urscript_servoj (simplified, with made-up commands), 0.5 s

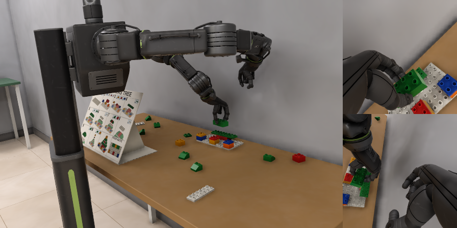R joints 90 35 -97 72 121 -57 -53, 596 -114 252, 1 0 -100, 17 99 0, 28, tips 13 11 90, 13 67 91, 5 37 62, -8 34 55, -18 33 50. L joints 82 9 -114 89 43 -72 109, 530 -23 108, -1 0 -100, -98 -18 1, 26, tips 13 -18 105, 20 -56 105, 5 -56 106, -9 -35 47, -18 -35 43. Torso joints 768. Base. Camera -147 -1202 506, 35 90 -25, 92 -38 -8
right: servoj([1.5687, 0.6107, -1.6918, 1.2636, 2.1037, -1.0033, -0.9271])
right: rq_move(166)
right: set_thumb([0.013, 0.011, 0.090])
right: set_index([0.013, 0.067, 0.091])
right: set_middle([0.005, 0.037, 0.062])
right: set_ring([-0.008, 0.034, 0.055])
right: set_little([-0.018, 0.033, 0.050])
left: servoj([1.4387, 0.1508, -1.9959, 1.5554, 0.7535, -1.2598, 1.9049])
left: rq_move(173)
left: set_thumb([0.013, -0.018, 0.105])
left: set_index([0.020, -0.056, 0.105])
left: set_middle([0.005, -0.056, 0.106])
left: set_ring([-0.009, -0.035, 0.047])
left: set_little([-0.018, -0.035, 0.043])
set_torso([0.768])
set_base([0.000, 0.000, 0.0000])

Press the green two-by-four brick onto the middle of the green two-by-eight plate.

right: servoj([1.5690, 0.6118, -1.6919, 1.2656, 2.1035, -1.0029, -0.9261])
right: set_thumb([0.012, 0.011, 0.091])
left: servoj([1.3391, 0.1435, -2.0116, 1.3624, 0.7136, -1.1980, 1.9183])
left: rq_move(220)
left: set_thumb([0.015, -0.045, 0.096])
left: set_index([0.018, -0.043, 0.101])
left: set_middle([0.004, -0.043, 0.100])
left: set_ring([-0.008, -0.035, 0.047])
left: set_little([-0.018, -0.034, 0.044])
set_base([0.000, 0.000, -0.0001])
